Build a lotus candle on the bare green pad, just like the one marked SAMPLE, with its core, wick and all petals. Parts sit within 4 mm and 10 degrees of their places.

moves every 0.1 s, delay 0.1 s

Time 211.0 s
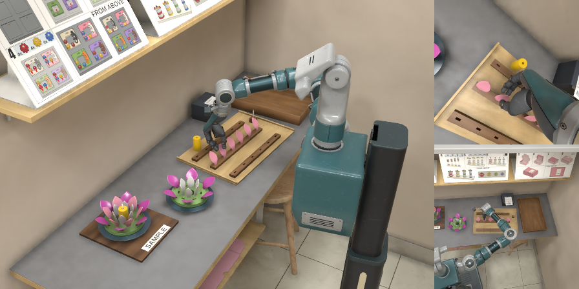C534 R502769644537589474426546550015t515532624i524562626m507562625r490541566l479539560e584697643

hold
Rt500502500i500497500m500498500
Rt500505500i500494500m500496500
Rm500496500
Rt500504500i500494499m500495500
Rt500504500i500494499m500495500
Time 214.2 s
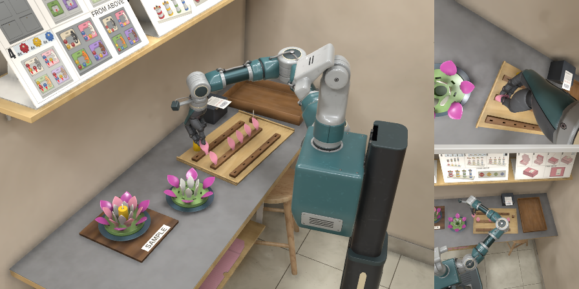C534 R483752624540586468447550569000t515540624i523552625m506553625r490543556l478542551e558685640

R465501463500514494500
R470507466500512494500
R477515471500510495500
R489524478500506497500
R498528483500503499500e487511494
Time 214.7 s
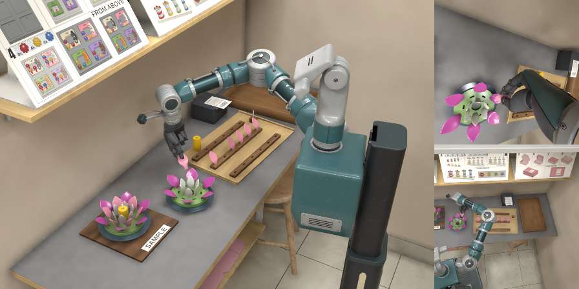C534 R466755607541582459470554579000t515540624i523552625m506553625r490543556l478542551e533684629

R504524488e494509498
R504515491e497505499
R502507495500500501500
hold
hold
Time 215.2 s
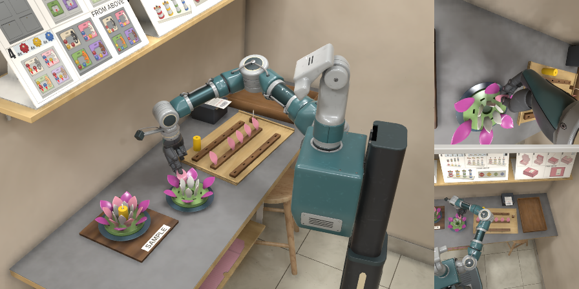C534 R466765601540581458473554579000t515540624i523552625m506553625r490543556l478542551e530687628

R501499499
hold
R501501499
R501503499499500501500
R501504499
R501503499
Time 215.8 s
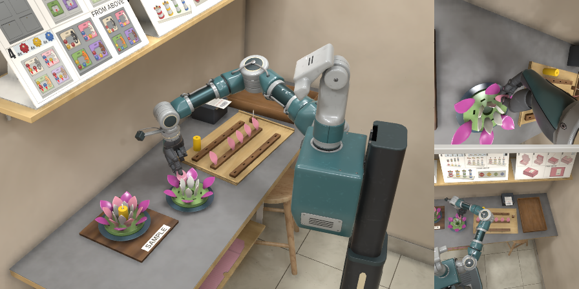C534 R466766601539581457473555579000t515540624i523552625m506553625r490543556l478542551e530687628

R500502498
hold
R500500497502500501500
R500499496504500503500
R502498495504500506500t502515494i498491496m499494497
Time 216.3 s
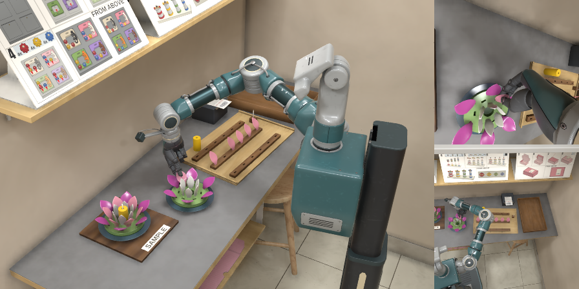C534 R466767601538582458472553580000t515540624i523552625m506553625r490543556l478542551e530688628

R504498496504501509500
R506498498504501511500
R507498498503501512500
R507498497502501511500
R507499497501500510500
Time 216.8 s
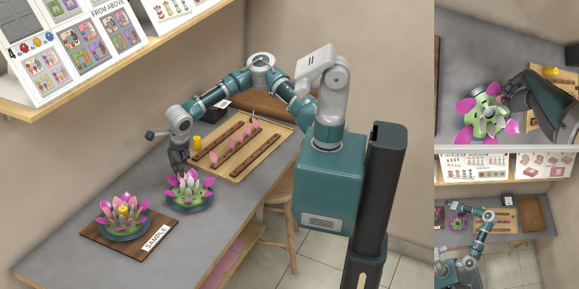C534 R468767600523590464465543583000t514540624i523552625m505553624r490543556l478542551e536686631

R505500498500500507500
R503501499
hold
hold
hold
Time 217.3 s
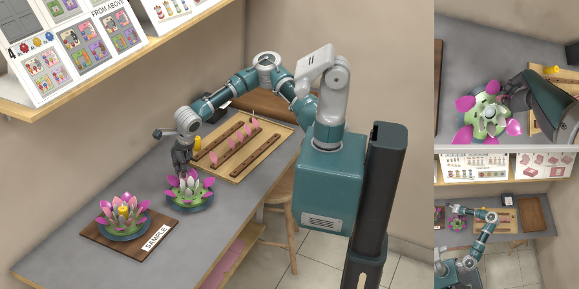C534 R469767600516592464462539584000t514540624i524552625m505553624r490543556l478542551e541687634

hold
R501501499
R501502499
R501502499e499498499
R501502498t501512496i498493497m500496498
Rt500504499i499498499m500498499
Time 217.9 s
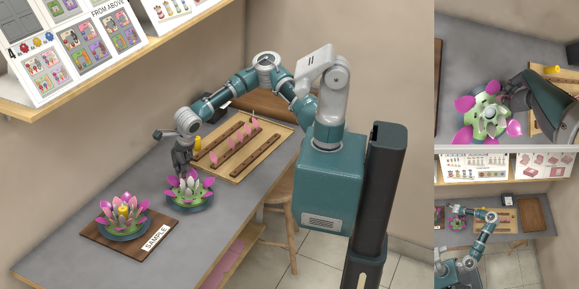C534 R469768600516592464462539584000t514540624i523552625m505553624r490543556l478542551e541687634

Rt500499500i500501500m500501500
R501500499t500499500i500501500
Rt500498500i500502500m500502500
Rt500498500i500502500m500503500
Ri500502500
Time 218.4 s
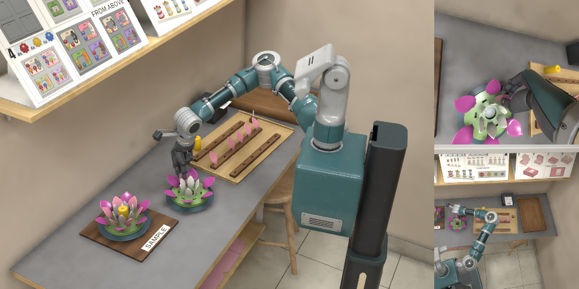C534 R469768600516592464462539584002t514537624i523554625m505555625r490543556l478542551e541686634

Ri500503500m500502500r500499502l500499501
R500498500t501499500i500503500m500502500r500500504l500498504
R498490504r500499504l501497504
R496481508t501499500i500502500m501502500r500498507l501499505
R497472510
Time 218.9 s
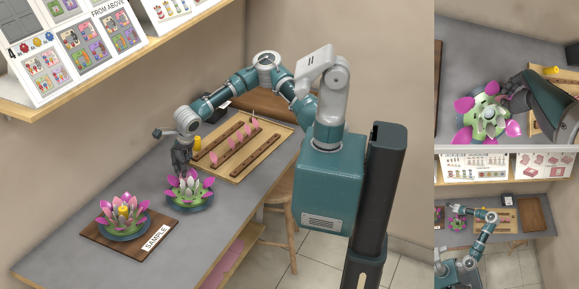C534 R468766601516592464462539584007t515536624i523558625m505558625r490542560l478539555e541686634

R500467511500498500500r500499505l500500503
R507471515500494500500
R514481522500489499500t500496500i500504500m500503500l500500502
R521491530499484499500e532503512
R525496536498481499500m500503501l501500501e537507513
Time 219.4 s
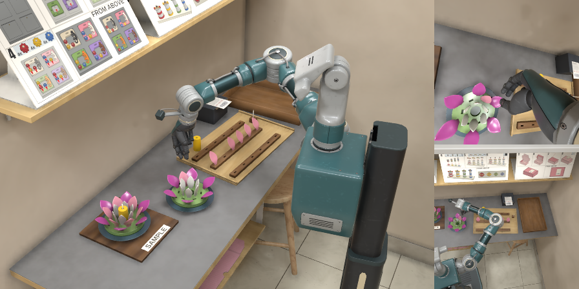C534 R472753610521592465453540579012t515534624i523560625m506560625r490540566l478539559e549683637

R528499539498480499500e539510512
R527500539499481499500
R525502536499482498500
R523505531499483498500
R519516520499488499500
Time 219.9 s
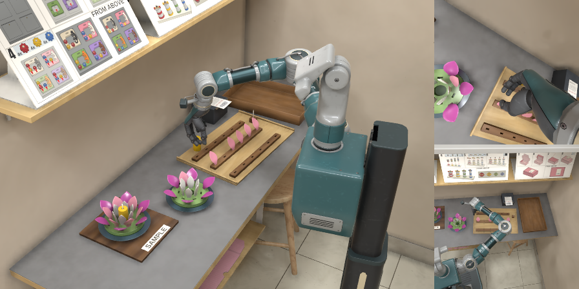C534 R486754630533590471431544557016t515532624i523563625m506563626r490540566l479539559e568688642

R515526509500493499500
R508521501
R503508499
R500500498500500501500
hold
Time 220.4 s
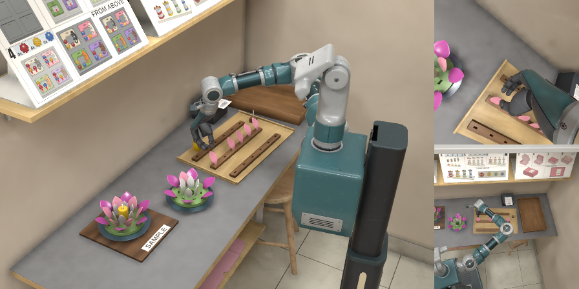C534 R490762634537589474427546550016t515532624i523563625m506563626r490540566l479539559e573692643

R501499499
hold
R502502498
R503506497
R505509496
R506511495
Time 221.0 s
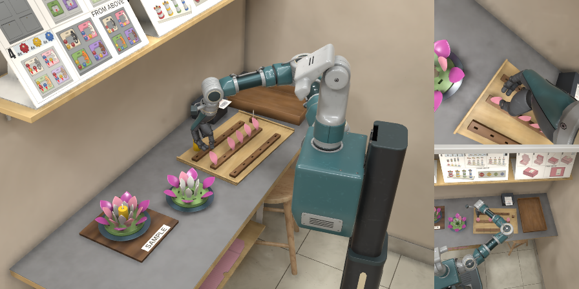C534 R491763634537589473426545550016t515532624i523563625m506563626r490540566l479539559e573693643

R506511495e501500500
R505510495
R504508496
R503507497
R502503498
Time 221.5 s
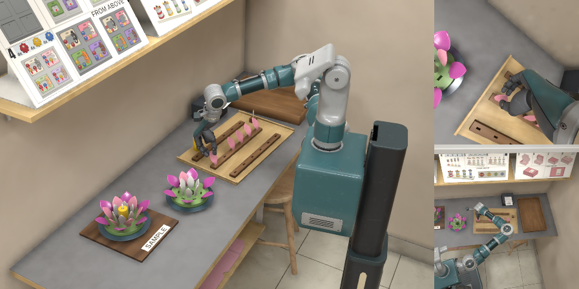C534 R493768632537589473426545550016t515532624i523563625m506563626r490540566l479539559e574693643

hold
hold
Rt500502501i500499501m500497500
Rt500504501i500496501m500494500
hold
Rt500506500i500493500m500494500
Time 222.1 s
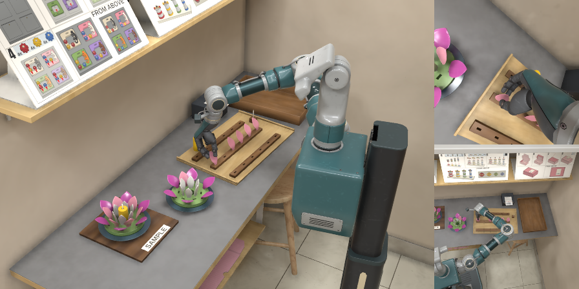C534 R494769632537589473426545550013t515533625i523562626m506560626r490540566l479539559e575693643

Rt500506499i500493499m500494499
Rt500506499i500493499m500494499
Rm500498500
R501497499t501507498i499497499m500498499r500500499
R501494499t501514494i499494497m499495496r500500497l500500497
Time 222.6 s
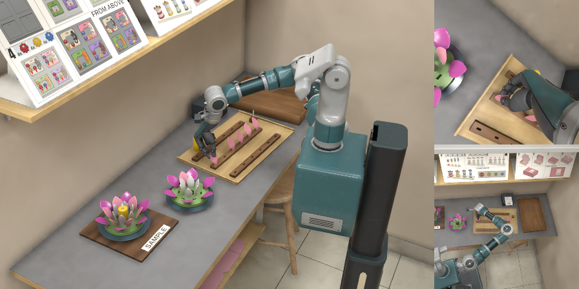C534 R494769632537589473426545550000t515538625i524553626m507553626r490540566l479539559e575693643

R501490498t502519492i498492496m499492495
R501487498r500500497
R500485499m499491496r500500497l501501498
R500485499l501501498
R500489499r500500497l501501498
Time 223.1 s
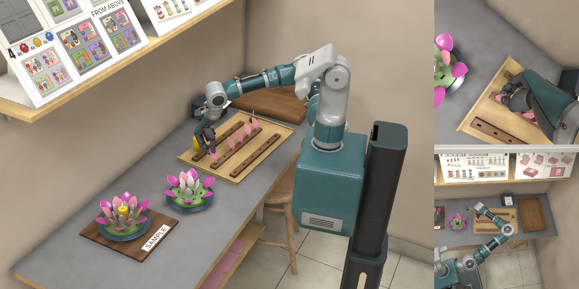C534 R494764632537589473426545550000t515541624i524553625m506553625r490540562l479540556e576693643

Rm500492496r500500497l500500498
hold
R501500499r500501497l500500498
hold
hold
R496484493501498499500r499501499l500501499
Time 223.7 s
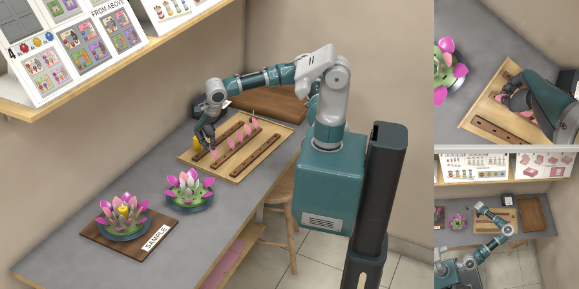C534 R494762632537589473426545550000t515541624i523553625m507553625r490541557l479540552e576692643

R489471485501495498500
R478471473502491497500
R470483464503488495500r500502499l500501499e454480491
R465493457503486494500e446482487
R463498455503485495500e443485482
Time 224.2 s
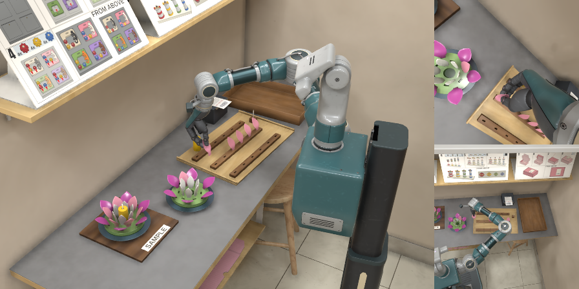C534 R486752623543588480423547543000t515541624i523553625m507553625r490542556l478542551e564686641

R464501454503485495500
R463500454504485495500
R463500453504485495500
R464501455505485496500e447496465
R469504459504487497500e455499466
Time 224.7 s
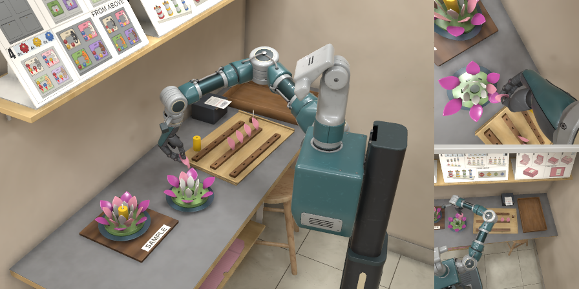C534 R466752601555583499419554524000t515541624i523553625m507553625r490543556l478542551e534681629

R476510465504489497500e464504470
R489522477502492498500e477511482
R501531488501496500500
R509528496
R509518498
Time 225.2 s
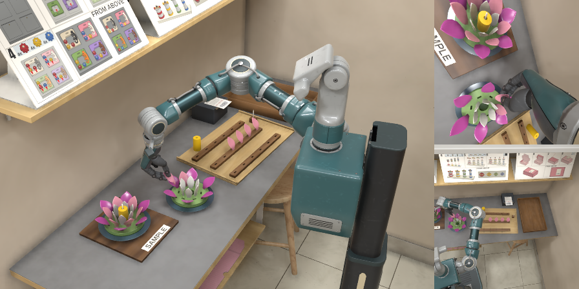C534 R456760587558580513419557513000t515541624i523553625m507553625r490543556l478542551e518684617

R505508498
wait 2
R501499499
hold
R501501499
R501503499501499500500
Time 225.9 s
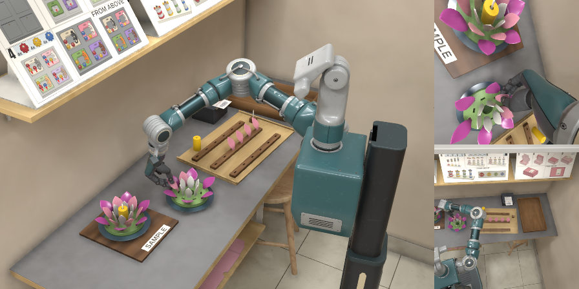C534 R459765587558581513418556513000t515541624i523553625m507553625r490543556l478542551e519686618

R501504499
R501503499
R501502498
R501501498500500501500
R502500497500500503500
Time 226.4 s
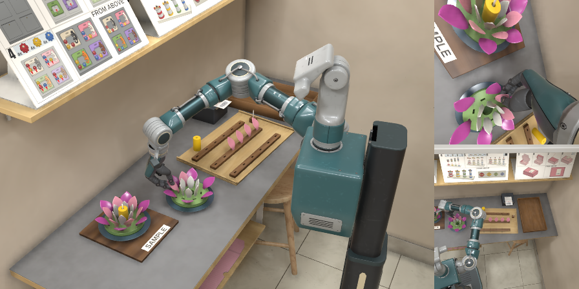C534 R459767587558581514418556513000t515541624i523553625m507553625r490543556l478542551e518687618

R503499497500500504500
R504497499497501506500
R504497500494501508500
R505498503492501509500
R505498504492501509500
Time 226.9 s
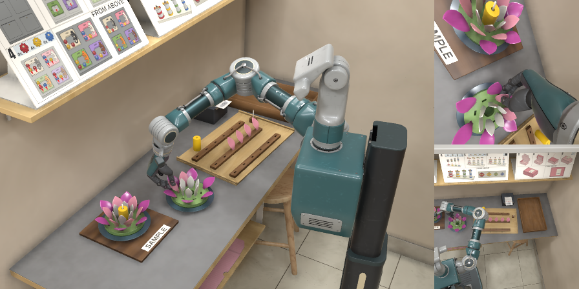C534 R460767586550586510414549512000t515541624i523553625m507552625r490543556l478542551e523686622

R505499504491501507500e522503517
R504499503492500506500
R503500502495500504500
R502501501
Rt502516494m499491495
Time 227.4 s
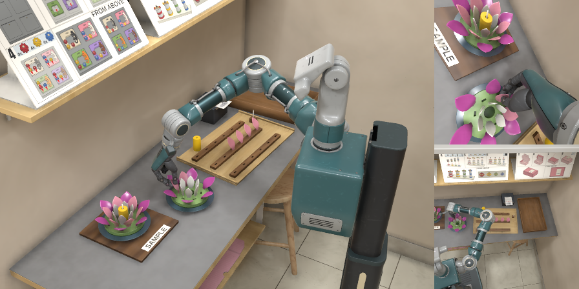C534 R461767588540592498408540506000t515541624i523553625m507553625r490543556l478542551e532688629

hold
hold
R501501499
R501502499
R501502499
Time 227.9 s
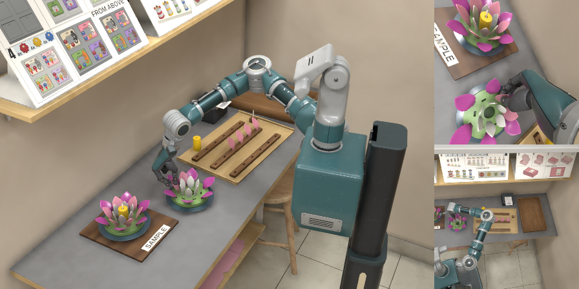C534 R461767588539592498408539506000t515540624i523553625m507552625r490543556l478542551e533688630

R501502499t501513496i499494498m499493497
Rt500504499i500498499m499498499
Rt500499500i500501500m500501500
Rt500499500i500502500m500501500
Rt500498500i500502500m500502500
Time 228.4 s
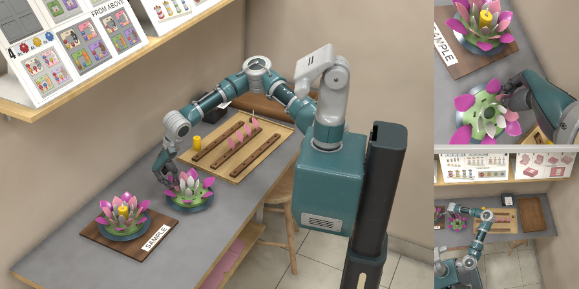C534 R461768588539592498408539506000t515539624i524554625m507553625r490543556l478542551e533689630

Rt500498500i500502500m500502500
Rt500497500i500503500m500503500
Rt500498500m500503500r500499502l500499501
Rm500503500r500498504l500498504
Rt500499500i500501500r500497505l501497504
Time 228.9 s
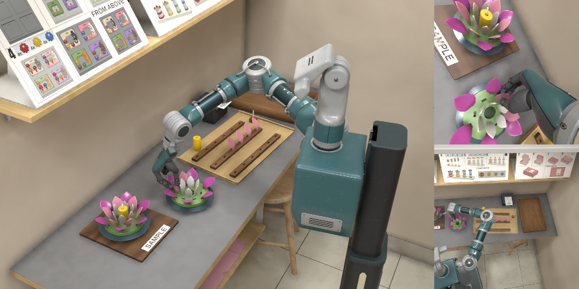C534 R461768588539592498408540506006t515536624i524557625m507557625r490543556l478542551e533689630

R500498499m499501500r500499506l501498505
R495491499l501500503
R491482499r500501504l500500503
R492475502500500500500r500500502
R498475507500501500500r500500502l500500502
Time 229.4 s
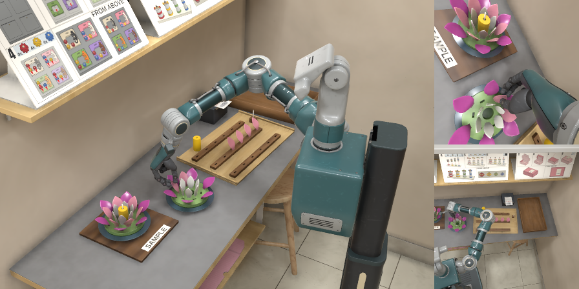C534 R459765588539592498408539506008t515535624i524558625m506559625r490541564l479539557e532688629

R509483520500504499500r500499501
R520493531500507499500r500499501e527497515
R529500541500509499500l501500501e536501519
R532499545500510499500t500498500i500502500m500502500e540503519
R533500546499510498500e543506518
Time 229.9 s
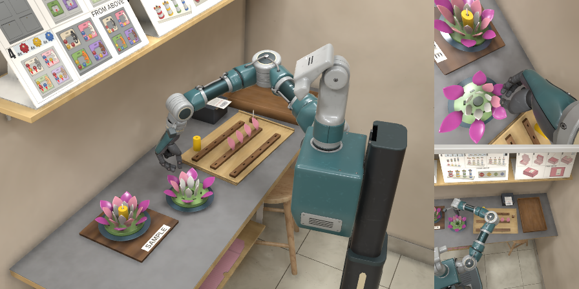C534 R465758600540592494409540514008t515535624i524558625m506559625r490540566l479539559e542685634

R532499546499510499500t500497500i500503500m500503500e542507515
R532500546500510499500i500503500e541507512
R533500546500511498500t500498500m500502500
R533499546500511498500
R533499547500510499500
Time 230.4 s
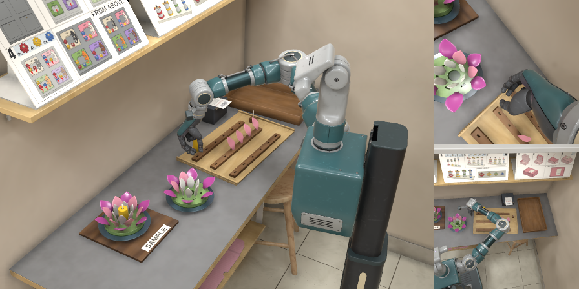C534 R482758625540591485415542530015t515532624i524562625m506562625r490540566l479539560e564689642

R533499547500510499500
R533499546500510499500
R531499544499510499500
R530500541499509499500
R523500532500507499500
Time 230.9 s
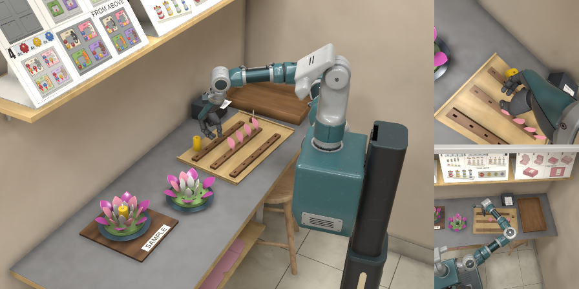C534 R499758648537590476422544545016t515531624i524563625m506563625r490540566l479539560e583695643

R516500521500505499500
R510505507
R507511498
R505509496
hold
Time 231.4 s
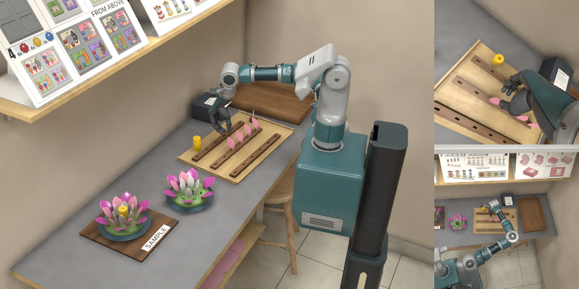C534 R507760658537589473426546550016t515531624i524563625m506563625r490540566l479539560e589697643

hold
R500499498
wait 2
R502502498501500500500
R503506497
R504510495
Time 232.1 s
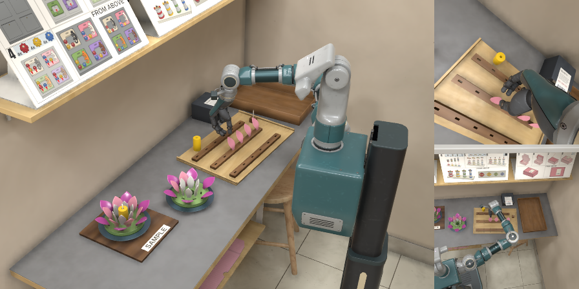C534 R508762657537589473426545550016t515531624i524563625m506563625r490540566l479539560e589698643

R505511495
R506511495
R506510495
R504508496
R503506497
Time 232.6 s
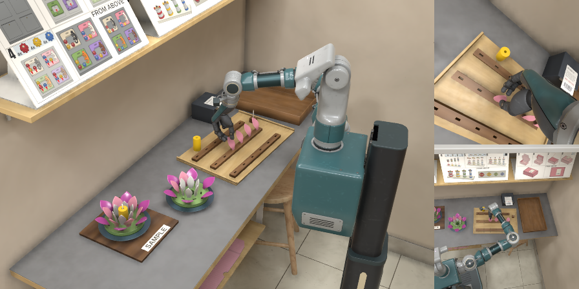C534 R510767655537589474426545550016t515531624i524563625m506563625r490540566l479539560e591699642

R502503498
hold
hold
Rt500503500i500498500m500498500
Rt500505500i500496500m500495500
Rt500505500
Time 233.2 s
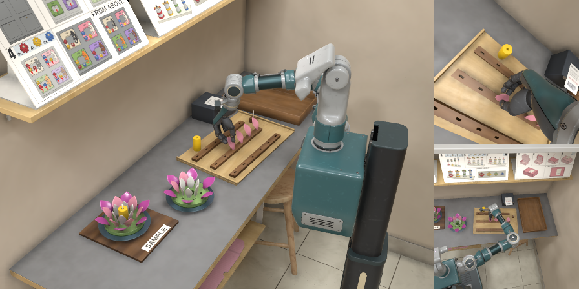C534 R511769655537589474426545550016t515532624i524562625m506562625r490540566l479539560e592699642

Rt500505500i500496500m500495500
Rt500504500i500496500m500495500
Rt500504500i500496500m500495500
Rt500504500i500496500m500495500
Ri500496500m500496500
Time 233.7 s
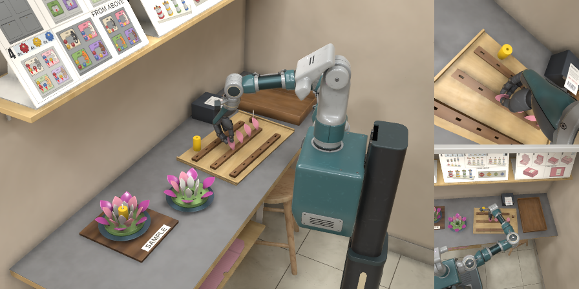C534 R511769655537589474426545550002t515539624i524556625m506555625r490540566l479539560e592699642

Rt500500499i500495500m500500499
Rt501508497i499498499m500497498
Rt501516494i498496497m499494496r500500497l500500497
Rt502521492i498494497m499491496
Ri498493497r500500497
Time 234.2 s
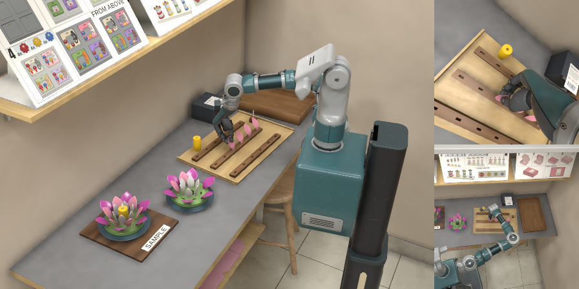C534 R511769655537589474426545550000t515540624i524554625m506553625r490540565l479539559e592699642

R501497499t502518493i498492497r500500497l501500498
R501494499t502517493m500490495r500500497l501501498
R500490499l501501498
R500487498r500500497l500500498
R501484498
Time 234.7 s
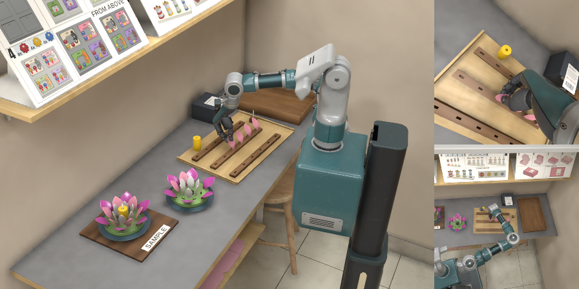C534 R511767655537589474426545550000t515541624i523554625m507553625r490540561l479540555e592699642

R501484498r500501497l500500498
R501489499
hold
Rr499501499l500501499
hold
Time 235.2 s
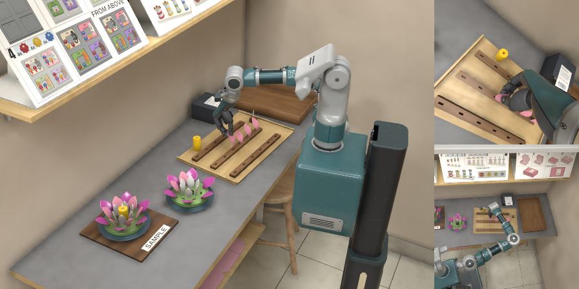C534 R511762655537589474426545550000t515541624i523554625m507553625r490541557l479540552e593699642

R500497497
R498484493501497500500r500501499l500501499
R494471487501493499500e495493500
R489473476501488498500e488490501
R484484467501484498500e480489502
R481494462501481497500e478490502
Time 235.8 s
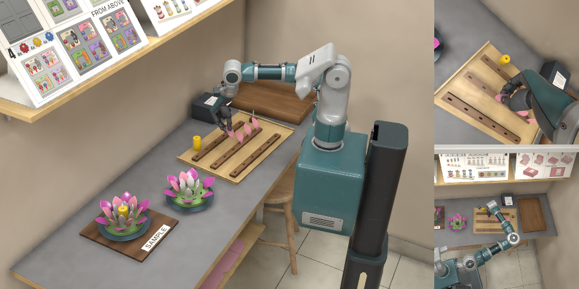C534 R508753650540589478422545544000t515541624i523554625m507553625r490542556l478542551e591697642

R480498461501480497500e474488501
R481499460502480498500
R481499460502480498500
R481499459502480498500
R481500459502480498500
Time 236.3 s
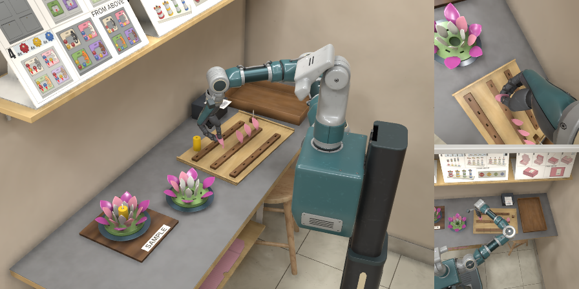C534 R498752632549587496414549516000t515541624i523554625m507553625r490542556l478542551e577691643

R481500460502480499500
R482500460502480499500e468490494
R482499460502480499500e467489492
R482499459502480499500e465490490
R482500459502480499500e466493489
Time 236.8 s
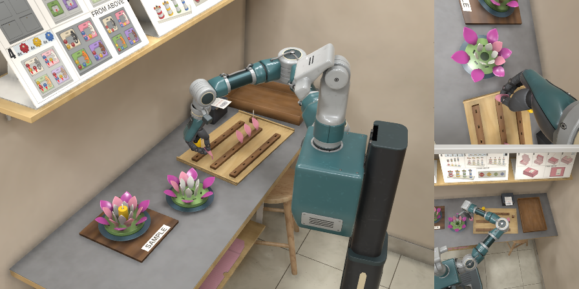C534 R488752613549585518415551486000t515541624i523554625m507553625r490542556l478542551e559685640

R482500460502480499500e466493487
R482500460503480500500
R482499460503480500500
R483500460503480500500
R483500461502480500500
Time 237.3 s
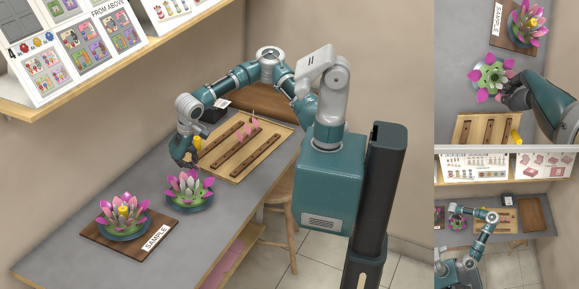C534 R477752593540583538426554460000t515541624i523554625m507553625r490542556l478542551e540682633

R483500461502480501500e469495478
R484500461503480501500
R485503464503482501500
R488509470502484501500
R495522485501490500500
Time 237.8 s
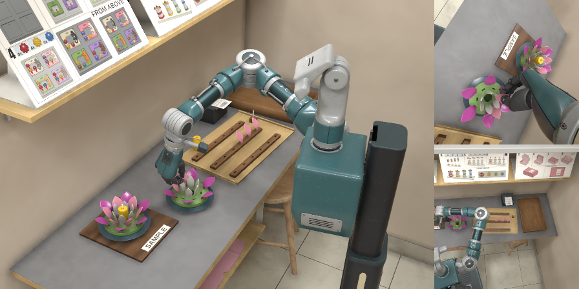C534 R468752574523581554444556439000t515541624i523554625m507553625r490542556l478542551e524680621

R502531498500495500500
R505529505
R505519505500499501500e502507504
R503508502
hold
